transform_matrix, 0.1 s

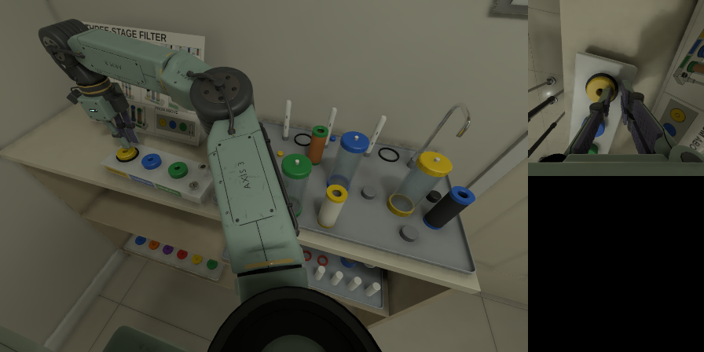R 579 537 916, 0 0 -100, 98 18 0, 16. Base. Head 18 49. Camera 230 24 1326, 62 20 -75, 31 -95 0
matrix: -0.183 0.983 -0.004 0.579 0.983 0.183 -0.003 0.537 -0.002 -0.005 -1.000 0.916; gripper: 0.016
base: 0.000 0.000 0.000
head: 0.313 0.855

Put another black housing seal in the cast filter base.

matrix: -0.192 0.981 -0.004 0.583 0.981 0.192 -0.003 0.531 -0.002 -0.005 -1.000 0.937
head: 0.312 0.854
